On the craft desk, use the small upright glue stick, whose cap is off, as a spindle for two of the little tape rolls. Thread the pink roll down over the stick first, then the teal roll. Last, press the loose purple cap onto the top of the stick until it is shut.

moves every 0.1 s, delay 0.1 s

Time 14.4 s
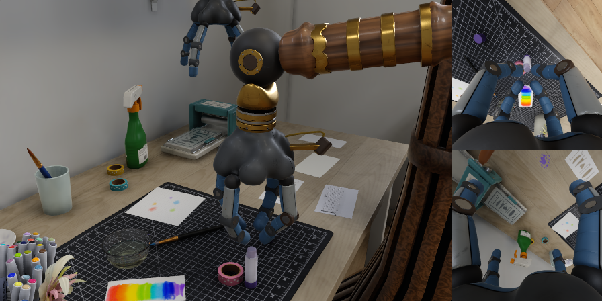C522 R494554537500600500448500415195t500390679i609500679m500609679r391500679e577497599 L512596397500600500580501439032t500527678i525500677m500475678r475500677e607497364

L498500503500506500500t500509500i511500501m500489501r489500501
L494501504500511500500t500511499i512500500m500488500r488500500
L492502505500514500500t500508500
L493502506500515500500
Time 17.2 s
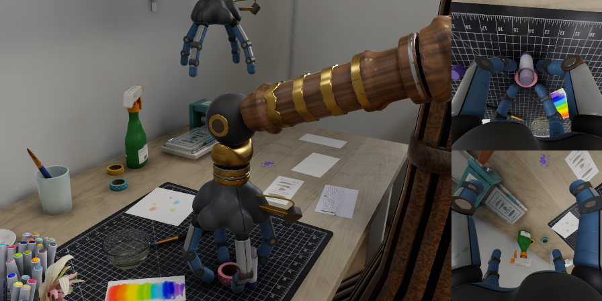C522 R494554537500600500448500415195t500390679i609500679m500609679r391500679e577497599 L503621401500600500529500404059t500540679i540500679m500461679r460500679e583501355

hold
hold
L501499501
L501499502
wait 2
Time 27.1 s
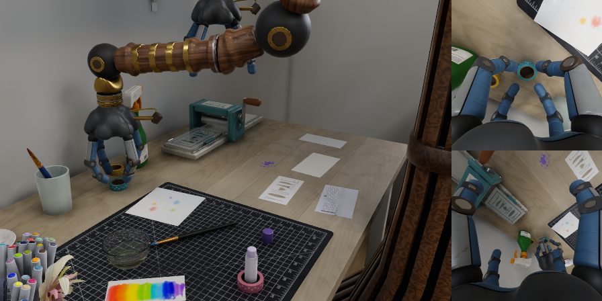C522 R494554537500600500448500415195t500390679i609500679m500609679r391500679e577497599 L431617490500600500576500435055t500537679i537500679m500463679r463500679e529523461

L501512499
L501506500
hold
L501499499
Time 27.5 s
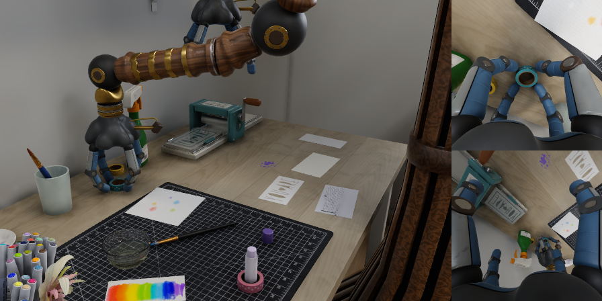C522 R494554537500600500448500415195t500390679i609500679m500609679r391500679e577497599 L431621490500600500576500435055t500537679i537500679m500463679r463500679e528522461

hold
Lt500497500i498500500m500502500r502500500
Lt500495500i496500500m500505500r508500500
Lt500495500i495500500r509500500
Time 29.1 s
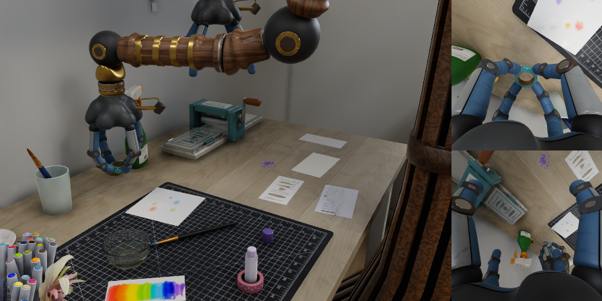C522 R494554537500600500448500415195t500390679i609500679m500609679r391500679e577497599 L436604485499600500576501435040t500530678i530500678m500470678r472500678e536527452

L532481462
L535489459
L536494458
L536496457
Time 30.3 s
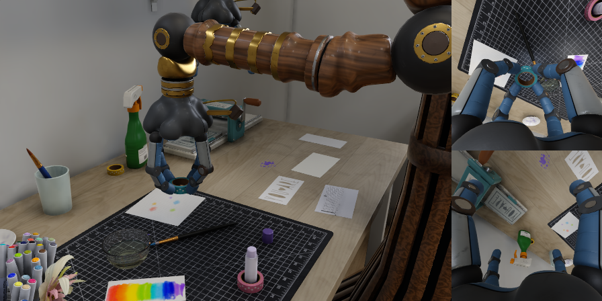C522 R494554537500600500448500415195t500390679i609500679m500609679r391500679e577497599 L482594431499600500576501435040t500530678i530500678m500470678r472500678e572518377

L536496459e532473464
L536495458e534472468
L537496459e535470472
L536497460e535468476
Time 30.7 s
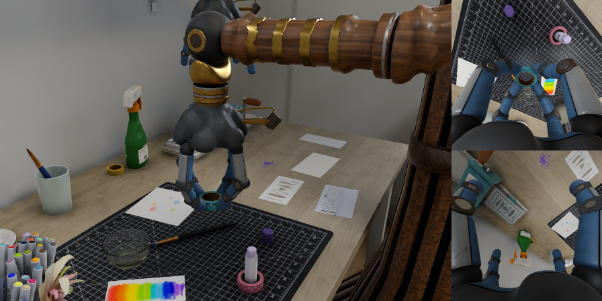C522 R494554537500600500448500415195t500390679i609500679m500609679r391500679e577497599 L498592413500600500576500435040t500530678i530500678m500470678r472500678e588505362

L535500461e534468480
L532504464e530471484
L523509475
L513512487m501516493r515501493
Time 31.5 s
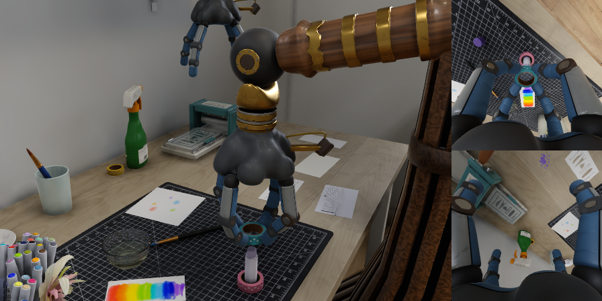C522 R494554537500600500448500415195t500390679i609500679m500609679r391500679e577497599 L512596397500600500576500435040t500530678i530500678m500470678r472500678e602492355

hold
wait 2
L501500501
hold
hold
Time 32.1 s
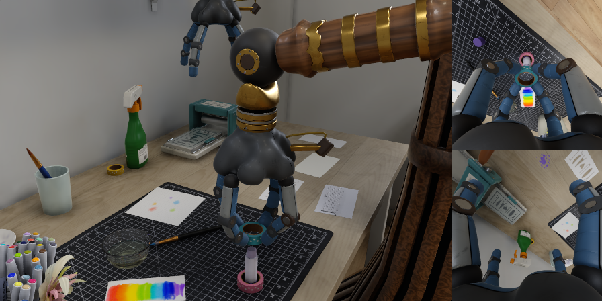C522 R494554537500600500448500415195t500390679i609500679m500609679r391500679e577497599 L512597397500600500576500435040t500530678i530500678m500470678r472500678e602492355

hold
L501505500
L501512500
L501518500
L501521500
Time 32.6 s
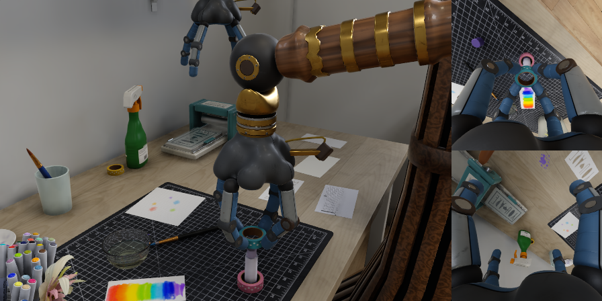C522 R494554537500600500448500415195t500390679i609500679m500609679r391500679e577497599 L512600397500600500576500435040t500530678i530500678m500470678r472500678e601494356

L501522500
L501522500
L501522500
L501521500
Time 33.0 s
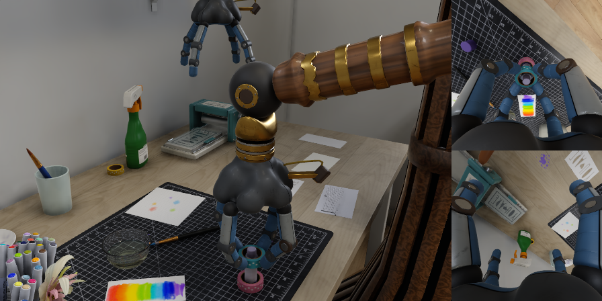C522 R494554537500600500448500415195t500390679i609500679m500609679r391500679e577497599 L512611397500600500576500435040t500530678i530500678m500470678r472500678e598498359

L501516500
L501510501
L501504501
hold
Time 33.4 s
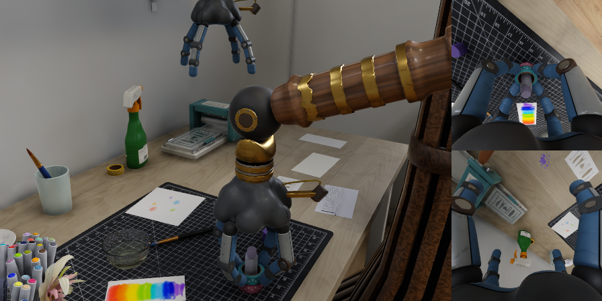C522 R494554537500600500448500415195t500390679i609500679m500609679r391500679e577497599 L512617397500600500576500435040t500530678i530500678m500470678r472500678e597500360

hold
Lt500495498i492500497m501508497r508501497
Lt500500499i499500500m500501500r501500500
Lt500501500i501500500m500499500r499500500
Lt500501500i501500500m500498500r498500500
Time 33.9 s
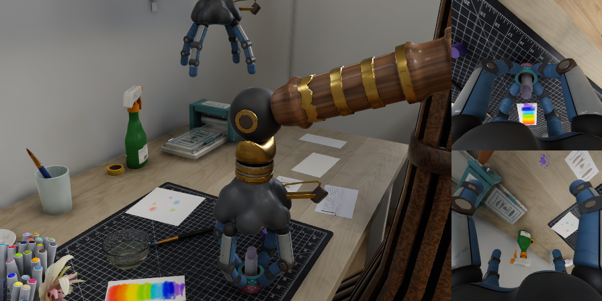C522 R494554537500600500448500415195t500390679i609500679m500609679r391500679e577497599 L512617397500600500576500435042t500531678i531501679m500469679r471500679e597499360

Lt500502500i502500499m500498499r498500499
Lt500503500i502500500m500498500r497500500
Lt500505500i506500500m500495500r493500500
Li504499500
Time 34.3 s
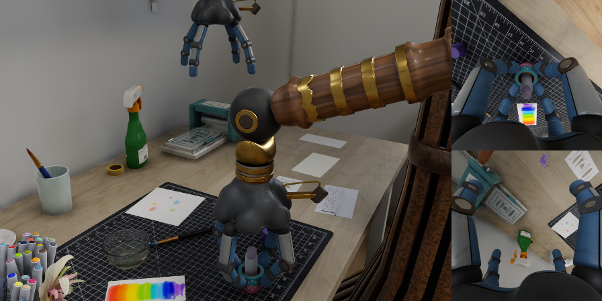C522 R494554537500600500448500415195t500390679i609500679m500609679r391500679e577497599 L512617397500600500576500435047t500534678i533501678m500467678r468500678e597499360

Lt500503500i503499500
hold
L501495500
L501487500
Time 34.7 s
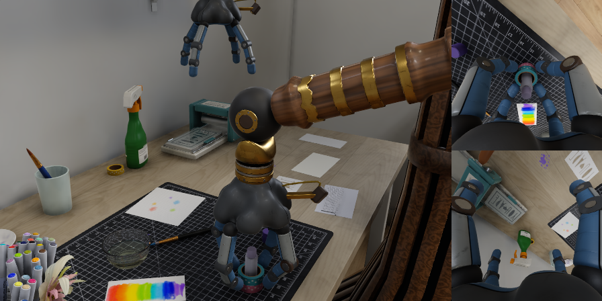C522 R494554537500600500448500415195t500390679i609500679m500609679r391500679e577497599 L512617397500600500576500435055t500537678i537500678m500463678r463500678e598499360

L501474500
L502462500e506487489
L504457506
L506459517
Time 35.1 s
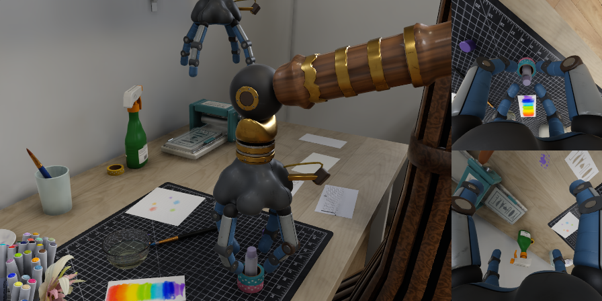C522 R494554537500600500448500415195t500390679i609500679m500609679r391500679e577497599 L512604397500600500576500435055t500537678i537500678m500463678r463500678e601494356

L510473529
L514494540
L516510546
L516517546
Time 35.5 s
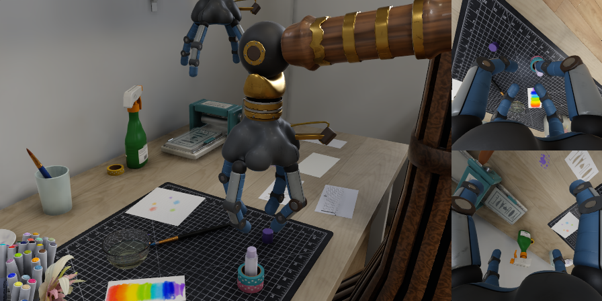C522 R494554537500600500448500415195t500390679i609500679m500609679r391500679e577497599 L517596411500600500576500435055t500537678i537500678m500463678r463500678e602497361

L515522542
L513526537
L510526527e491513512
L505522513
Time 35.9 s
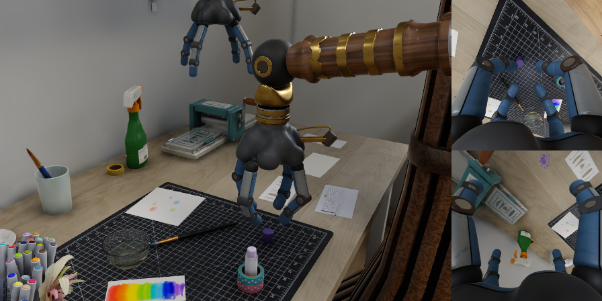C522 R494554537500600500448500415195t500390679i609500679m500609679r391500679e577497599 L522607429500600500576500435055t500537678i537500678m500463679r463500678e600504368

L502515502
hold
hold
L501499500
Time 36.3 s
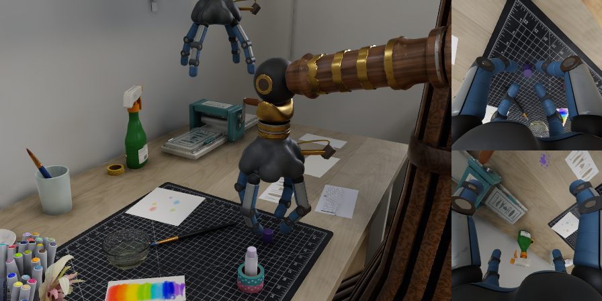C522 R494554537500600500448500415195t500390679i609500679m500609679r391500679e577497599 L523612430500600500576500435055t500537678i537500678m500463679r463500678e599505369

hold
L501504500t500496500i497500500m500504500r504500500
L501511499
L501515499t500496500i496500500m500504500
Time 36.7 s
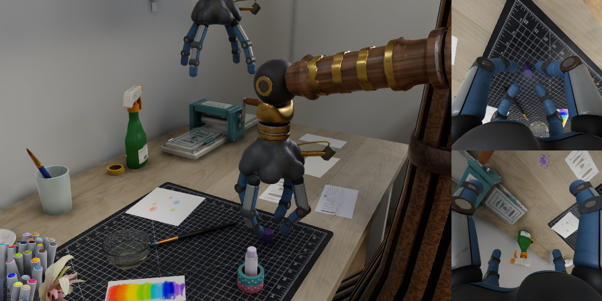C522 R494554537500600500448500415195t500390679i609500679m500609679r391500679e577497599 L523615430500600500576500435050t500535678i535500678m500465679r465500678e598506369

L500514499t500496500i496500500m500504500r504500500
L501510500t500496500m500504500r504500500
Lt500496500i496500500m500504500
L501500500t500499500i499500500m500501500r501500500
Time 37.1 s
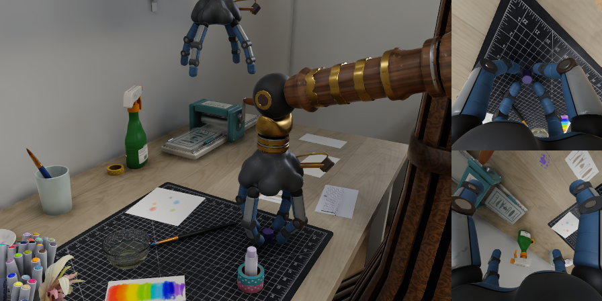C522 R494554537500600500448500415195t500390679i609500679m500609679r391500679e577497599 L523619430500600500576500435041t500530678i531500678m500470679r469500678e597507371

Lt500496498i493500497m500507497r506500497
Lt500501500i501500500m501500500r499500500
L501500500t500495498i493500497m500508497r508500497
Lt500498502i499500502m500501502r501500502
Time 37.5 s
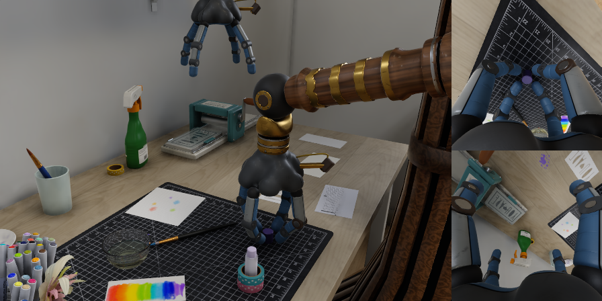C522 R494554537500600500448500415195t500390679i609500679m500609679r391500679e577497599 L523619430500600500576500435035t500528678i528500677m500473677r472500677e597507371

Lt500492502i493500502m500507502r507500502
Lt500491501i493500502m500508502r508500502
Lt500489500i489500500m500511500r511500500
Lt500494500i494500500m500507500r506500500
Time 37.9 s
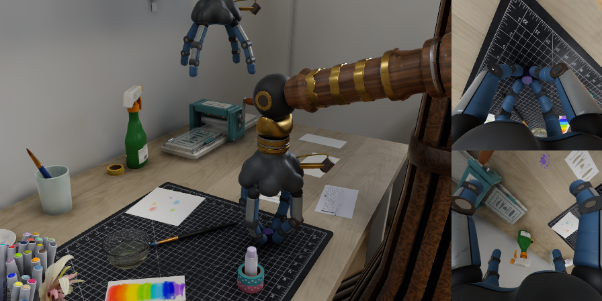C522 R494554537500600500448500415195t500390679i609500679m500609679r391500679e577497599 L523619430500600500576500435018t500518679i520500679m500481680r480500679e597507371

Lt500500499i495500500m500501499r501500500
Lt500492495i491500495m500512493r511500494
Lt500484491i480500488m500523486r522500487
Lt500480489i475500483m500529482r528500482
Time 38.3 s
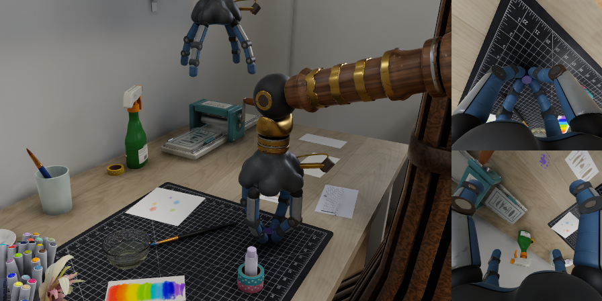C522 R494554537500600500448500415195t500390679i609500679m500609679r391500679e577497599 L523619430500600500576500435015t500517679i517499679m500482679r482500679e597507371

L500494500t500481489m500529482r528500482
L500485499i476501484
L498476491i477501485m501528483r527499483
L494468477
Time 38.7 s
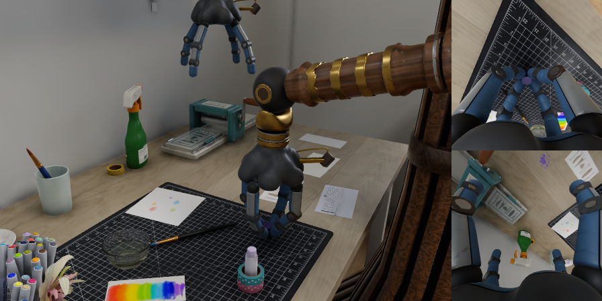C522 R494554537500600500448500415195t500390679i609500679m500609679r391500679e577497599 L522613429500600500576500435014t500516679i516499678m499482679r482501679e599505369

L490466465
L488469458
L486473455
L485476453t500483490i478502486m501527483e501482479
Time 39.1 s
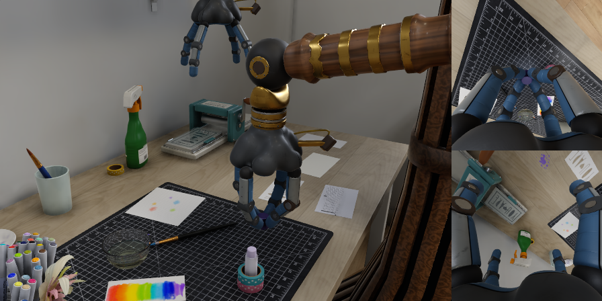C522 R494554537500600500448500415195t500390679i609500679m500609679r391500679e577497599 L517600411500600500576500435014t500516679i516499678m499482679r482500679e602497361

L487484458e498485482
L491496468
L495505481
L499509493
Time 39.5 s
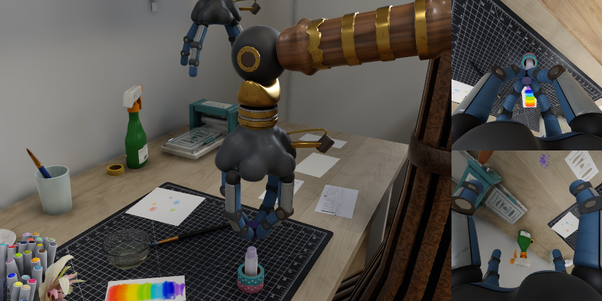C522 R494554537500600500448500415195t500390679i609500679m500609679r391500679e577497599 L512597397500600501576500435014t500516679i516499678m499482679r482500679e601492355

L501507499
hold
hold
hold
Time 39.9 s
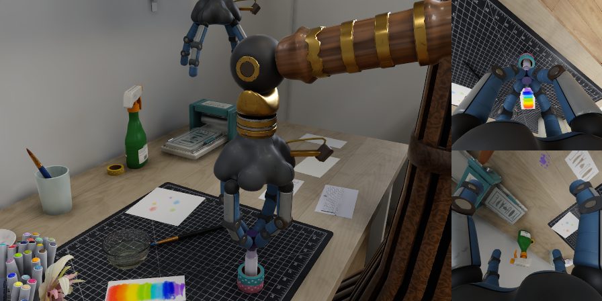C522 R494554537500600500448500415195t500390679i609500679m500609679r391500679e577497599 L512599397500600500576500435014t500516679i516499678m499482679r482500679e601493356

L501500500
L501501500
L502502501
L502502501
L501503500
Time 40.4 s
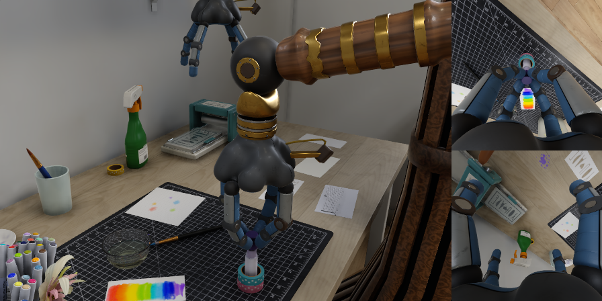C522 R494554537500600500448500415195t500390679i609500679m500609679r391500679e577497599 L512600397500600500576500435014t500516679i516499678m499482679r482500679e601493356

L501504500t499483490i478502486r527498483
L501504500
L501504501
L501505501
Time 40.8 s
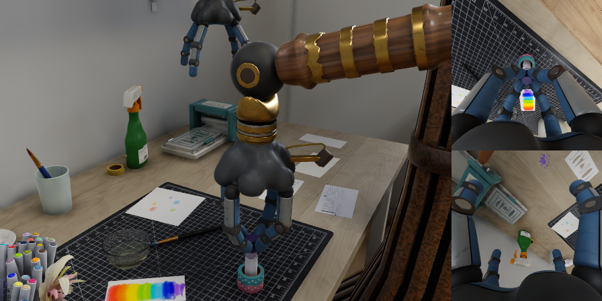C522 R494554537500600500448500415195t500390679i609500679m500609679r391500679e577497599 L512602397500600500576500435014t500516679i516500678m500482679r482500679e601494356

L501505500
L502505500
L502505500
L501505500
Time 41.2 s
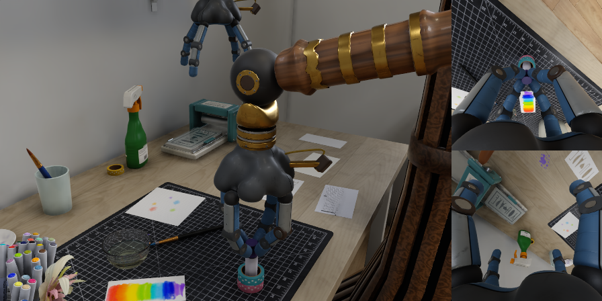C522 R494554537500600500448500415195t500390679i609500679m500609679r391500679e577497599 L512604397500600500576500435014t500516679i516500678m500483679r482500679e600495357

L501507500
L502509499
L502511499t500482489i476500484r526500483
L500500500m500528482r527500483
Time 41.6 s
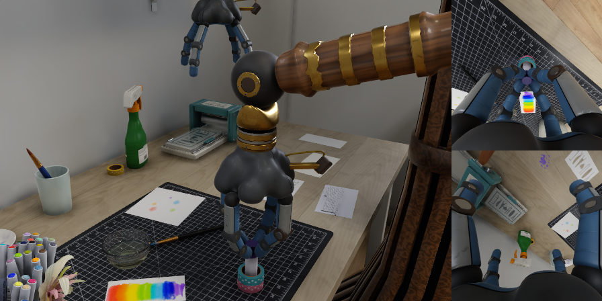C522 R494554537500600500448500415195t500390679i609500679m500609679r391500679e577497599 L512605397500600500576500435014t500516678i516500678m500483679r483500678e600495357

L501499499
L501501499
hold
hold
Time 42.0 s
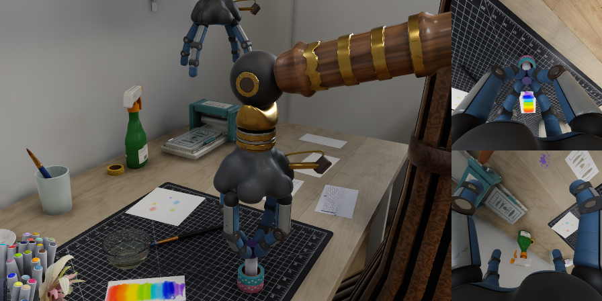C522 R494554537500600500448500415195t500390679i609500679m500609679r391500679e577497599 L512604397500600500576500435014t500516678i516499678m499483679r483501679e600495357

hold
L501499500t500481489i475501484m501529482r528499482
hold
hold
